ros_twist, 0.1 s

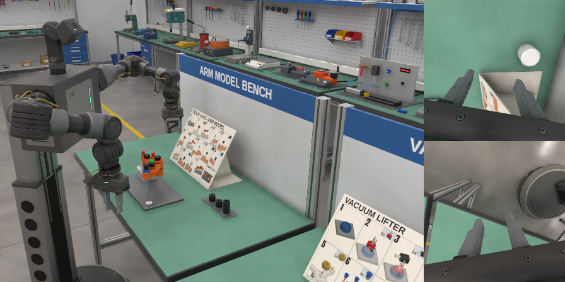R 410 -369 198, 0 0 -100, -98 22 0, 36. L 342 574 139, 4 -10 -99, 91 42 -1, 66. Base. Camera 968 -1509 907, -18 92 -36, 98 19 0

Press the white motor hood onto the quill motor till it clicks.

right_twist: {linear: {x: 0.000, y: 0.000, z: 0.000}, angular: {x: 0.00, y: 0.00, z: 0.00}}
right_gripper: {position: 0.036}
left_twist: {linear: {x: 0.148, y: 0.132, z: -0.104}, angular: {x: 0.00, y: 0.00, z: 0.00}}
left_gripper: {position: 0.066}
cmd_vel: {linear: {x: 0.000, y: 0.000}, angular: {z: 0.00}}
